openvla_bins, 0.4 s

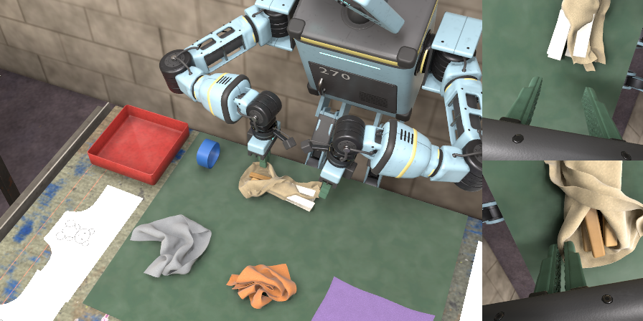R 66 3 1670, 4 65 76, -45 69 -57, 7. L 223 64 1527, -11 59 80, 44 -69 57, 51. Base. Camera 2158, -3 -66 -75

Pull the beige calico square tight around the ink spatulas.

131 130 134 128 128 128 17 128 128 128 128 128 128 117 128 128 128
